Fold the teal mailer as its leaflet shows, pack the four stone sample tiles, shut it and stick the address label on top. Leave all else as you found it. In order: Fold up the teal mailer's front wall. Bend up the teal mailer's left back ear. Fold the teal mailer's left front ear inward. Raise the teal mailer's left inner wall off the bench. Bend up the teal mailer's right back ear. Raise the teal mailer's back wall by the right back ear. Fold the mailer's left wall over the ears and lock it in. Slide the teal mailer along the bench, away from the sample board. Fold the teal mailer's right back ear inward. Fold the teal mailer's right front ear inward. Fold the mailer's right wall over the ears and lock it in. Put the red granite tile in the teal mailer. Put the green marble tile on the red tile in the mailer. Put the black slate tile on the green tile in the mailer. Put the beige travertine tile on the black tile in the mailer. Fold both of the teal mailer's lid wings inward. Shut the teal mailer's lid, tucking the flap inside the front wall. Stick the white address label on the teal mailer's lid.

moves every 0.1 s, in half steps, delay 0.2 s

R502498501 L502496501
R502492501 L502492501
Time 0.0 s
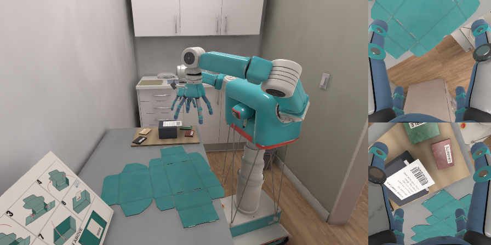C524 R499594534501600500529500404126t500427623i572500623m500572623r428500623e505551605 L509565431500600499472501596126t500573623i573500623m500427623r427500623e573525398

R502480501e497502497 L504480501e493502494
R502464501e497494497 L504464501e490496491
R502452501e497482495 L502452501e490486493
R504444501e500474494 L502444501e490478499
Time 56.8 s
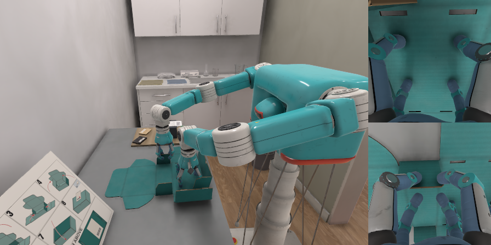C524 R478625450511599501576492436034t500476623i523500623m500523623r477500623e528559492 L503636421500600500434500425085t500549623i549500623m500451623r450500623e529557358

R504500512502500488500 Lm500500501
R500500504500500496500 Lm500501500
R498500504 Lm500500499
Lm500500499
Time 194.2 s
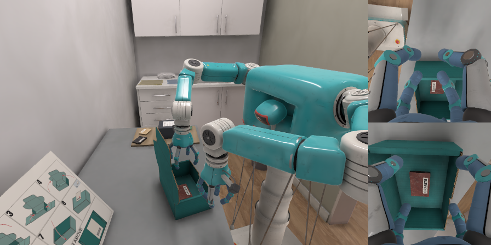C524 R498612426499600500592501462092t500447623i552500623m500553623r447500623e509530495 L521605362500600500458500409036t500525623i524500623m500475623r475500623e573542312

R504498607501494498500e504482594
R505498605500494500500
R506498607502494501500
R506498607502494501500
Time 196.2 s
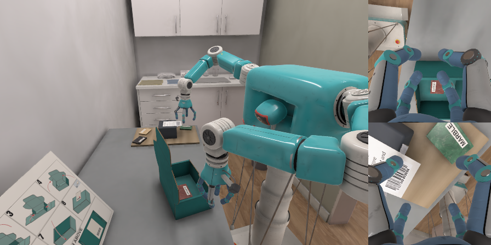C524 R503613541500600500599500483092t500447623i552500623m500553623r447500623e556522576 L521605362500600500458500409036t500525623i524500623m500475623r475500623e572542312

R503498521502498501500
hold
hold
R501498498
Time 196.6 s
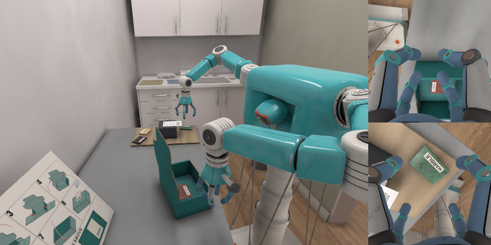C524 R503613552500600500599500485092t500447623i552500623m500553623r447500623e560522577 L521605362500600500458500409036t500525623i524500623m500475623r475500623e572542312

hold
R501522496t500502500i498500500m500498500r502500500
R504566493500504500500
R506588493e449518482
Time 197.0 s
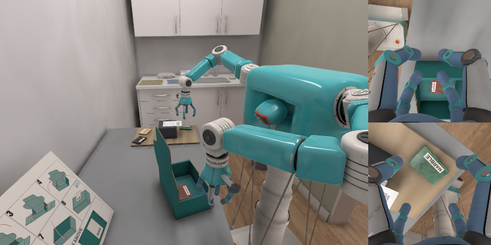C524 R503615551500600500599500485092t500447623i552500623m500553623r447500623e559522577 L521605362500600500458500409036t500525623i524500623m500475623r475500623e573542312

R503580495500504500500
R501556496
R504544499
R502526501
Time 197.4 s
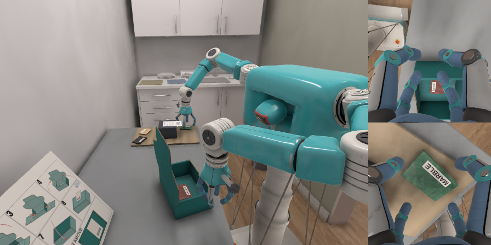C524 R504632550500600500598500482089t500449623i551500623m500551623r449500623e549526574 L521605362500600500458500409036t500525623i524500623m500475623r475500623e573542312

R500510500
Rt500503501i495500501m500494501r505500501
Rt500511500i487500500m500486501r513500500
hold
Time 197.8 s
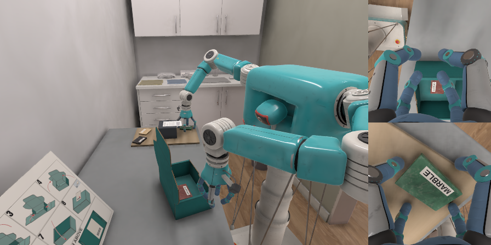C524 R504635550501600500598499482088t500450623i550500623m500551622r449500623e547528573 L521605362500600500458500409036t500525623i524500623m500475623r475500623e573542312

Rt500509500i488500500r513500500
Rt500494500i500500499m500487501r512500501
Rm500499501r512500501
Rr512500500
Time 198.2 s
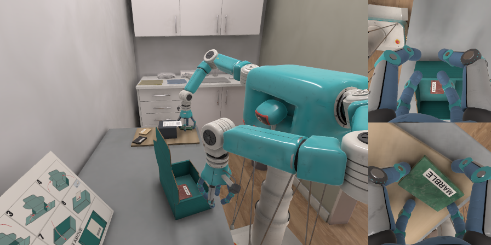C524 R504635550501600500598499482077t500457623i546500624m500548623r461500623e547527573 L521605362500600500458500409036t500525623i524500623m500475623r475500623e573542312

Ri499500500m500501500r513500500
Rt500504500i495500501m500495500r504500499
R503506505t500513499i484500499m500483498r512500496
Rt500520497i473500495m500472495r521500491
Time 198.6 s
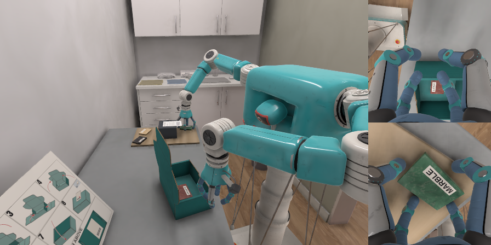C524 R504635550500600499598499482083t500452623i546500623m500548623r469500623e547527573 L521605362500600500458500409036t500525623i524500623m500475623r475500623e572542312

Rt500520496i470500493m500469493r523500490
R499500502t500519496i483500495
R499474502i485500496
R499444502m499471493
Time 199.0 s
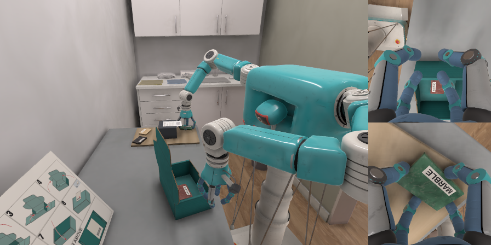C524 R504635550501600500598499482073t500457623i534500622m500544622r474500621e547528573 L521605362500600500458500409036t500525623i524500623m500475623r475500623e572542312

R502426501m499471493
R504422499m498471493
R502422501m498471493
R502428501m498471493
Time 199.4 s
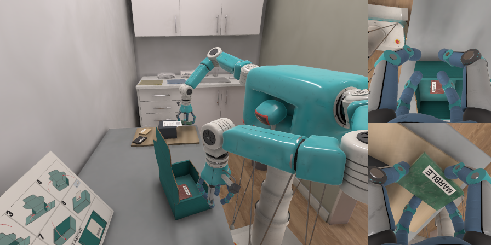C524 R504622550500600500598500482073t500457623i534500622m500544623r474500621e555523576 L521605362500600500458500409036t500525623i524500623m500475623r475500623e572542312

R502454501m497471493
Rm497471493
Rm497471493
Rm496471493
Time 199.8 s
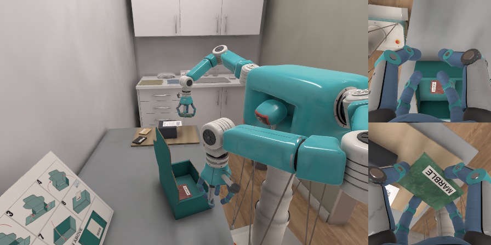C524 R504612550500600500598500482073t500457623i534500622m500544623r474500621e560521577 L521605362500600500458500409036t500525623i524500623m500475623r475500623e572542312

Rm496471493
Rm496471493
R500496475500502500500m495471493r520500492
R498496429500504500500m495471493
R497496396500504500500m495471493
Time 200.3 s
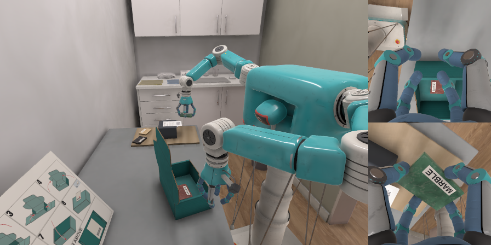C524 R504612550500600500598500481073t500457623i534500622m500544623r474500621e559521577 L521605362500600500458500409036t500525623i524500623m500475623r475500623e573542312

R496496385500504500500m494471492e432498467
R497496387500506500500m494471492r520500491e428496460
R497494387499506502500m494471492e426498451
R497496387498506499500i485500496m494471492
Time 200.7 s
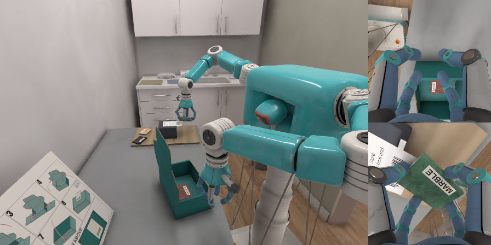C524 R503612528500600500598500479073t500457623i534500622m500544623r474500622e546521570 L521605362500600500458500409036t500525623i524500623m500475623r475500623e573542312

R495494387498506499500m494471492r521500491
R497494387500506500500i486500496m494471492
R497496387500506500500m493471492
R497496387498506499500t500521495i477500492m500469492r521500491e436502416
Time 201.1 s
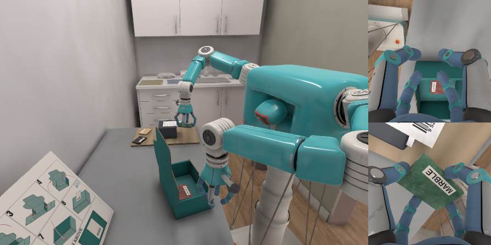C524 R502612503500600500597500474073t500457623i535500622m500544623r474500622e529522557 L521605362500600500458500409036t500525623i524500623m500475623r475500623e573542312

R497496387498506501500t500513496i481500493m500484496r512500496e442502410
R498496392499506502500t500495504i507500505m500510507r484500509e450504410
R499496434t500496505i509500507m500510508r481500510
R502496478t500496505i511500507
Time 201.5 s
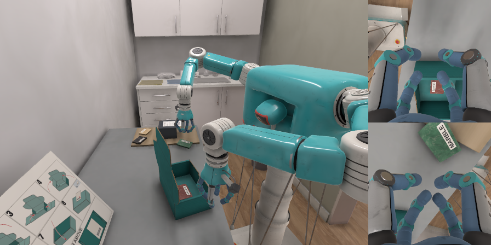C524 R501611479500600500595500470018t500480618i512500615m500512615r496500613e517523538 L521605362500600500458500409036t500525623i524500623m500475623r475500623e573542312

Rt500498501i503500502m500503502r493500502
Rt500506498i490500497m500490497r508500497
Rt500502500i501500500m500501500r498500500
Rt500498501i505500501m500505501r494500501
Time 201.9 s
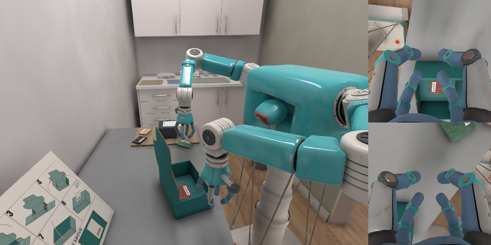C524 R501611473500600500595500469035t500474623i523500623m500523623r478500622e515523535 L521605362500600500458500409036t500525623i524500623m500475623r475500623e573542312

R502498507502494501500t500487501i516500502m500517502r483500502
R502498517504484499500t500480500i522500501m500522501r477500501
R501500521507478498500t500475500i526500500m500526500r473500501
R500502523507478498500t500481500i521500500m500521500r479500500
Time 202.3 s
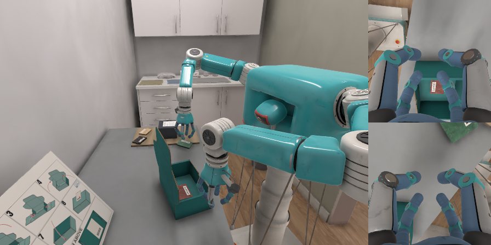C524 R501611474500600501596501472046t500470623i528500623m500529623r472500623e516523536 L521605362500600500458500409036t500525623i524500623m500475623r475500623e572542312

R500500523507478498500
R500500523507478498500
R500500523507478498500
R500500523506478500500
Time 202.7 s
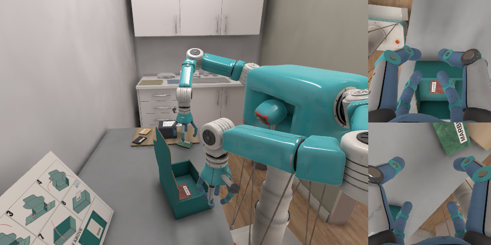C524 R501612479501600506599500489090t500448623i551500624m500552624r449500623e516523538 L521605362500600500458500409036t500525623i524500623m500475623r475500623e573542312

R501500521506478500500
R501500521507478498500
R500500523507478498500
R498500522507478498500
